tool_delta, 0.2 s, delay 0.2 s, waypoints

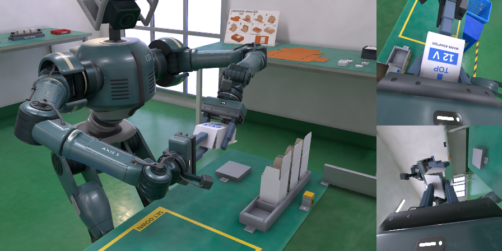R 38 400 905, 50 -4 86, 2 100 4, 28. L 65 418 954, -36 70 -61, -86 0 51, 63. Base. Camera 589, 0 36 93, 100 -1 0

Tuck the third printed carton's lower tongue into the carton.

R500508503478500499499 L500500501500500500498 B500500500
